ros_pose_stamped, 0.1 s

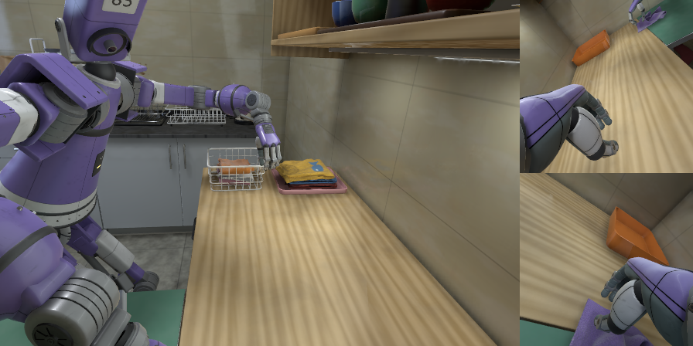R 377 -570 59, 0 0 -100, 99 -16 0, 31, tips 15 24 124, 21 70 125, 4 71 125, -12 70 122. L 528 140 159, 0 0 -100, -37 93 0, 27, tips 15 -26 124, 21 -68 126, 4 -68 125, -12 -68 122. Base. Camera 451 -825 528, 6 92 -38, 100 -5 4
right_pose: {position: {x: 0.3773, y: -0.5696, z: 0.0585}, orientation: {x: -0.761, y: -0.648, z: -0.002, w: 0.000}}
right_gripper: {position: 0.0314}
right_thumb: {thumb_x: 0.0149, thumb_y: 0.0237, thumb_z: 0.1241}
right_index: {index_x: 0.0211, index_y: 0.0696, index_z: 0.1255}
right_middle: {middle_x: 0.0040, middle_y: 0.0706, middle_z: 0.1249}
right_ring: {ring_x: -0.0125, ring_y: 0.0704, ring_z: 0.1216}
left_pose: {position: {x: 0.5283, y: 0.1396, z: 0.1591}, orientation: {x: 0.187, y: -0.982, z: 0.000, w: 0.000}}
left_gripper: {position: 0.0272}
left_thumb: {thumb_x: 0.0153, thumb_y: -0.0259, thumb_z: 0.1242}
left_index: {index_x: 0.0208, index_y: -0.0679, index_z: 0.1255}
left_middle: {middle_x: 0.0042, middle_y: -0.0683, middle_z: 0.1249}
left_ring: {ring_x: -0.0125, ring_y: -0.0684, ring_z: 0.1217}
base: {forward: 0.0000, left: 0.0000, turn_left: 0.000}

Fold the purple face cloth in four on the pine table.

right_pose: {position: {x: 0.3765, y: -0.5705, z: 0.0445}, orientation: {x: -0.758, y: -0.652, z: 0.003, w: 0.000}}
right_gripper: {position: 0.0313}
right_thumb: {thumb_x: 0.0149, thumb_y: 0.0238, thumb_z: 0.1241}
right_middle: {middle_x: 0.0039, middle_y: 0.0705, middle_z: 0.1249}
right_ring: {ring_x: -0.0125, ring_y: 0.0708, ring_z: 0.1212}
left_pose: {position: {x: 0.5363, y: 0.1335, z: 0.1541}, orientation: {x: 0.162, y: -0.987, z: 0.000, w: 0.000}}
left_gripper: {position: 0.0271}
left_thumb: {thumb_x: 0.0152, thumb_y: -0.0252, thumb_z: 0.1240}
left_middle: {middle_x: 0.0042, middle_y: -0.0690, middle_z: 0.1249}
left_ring: {ring_x: -0.0127, ring_y: -0.0686, ring_z: 0.1218}
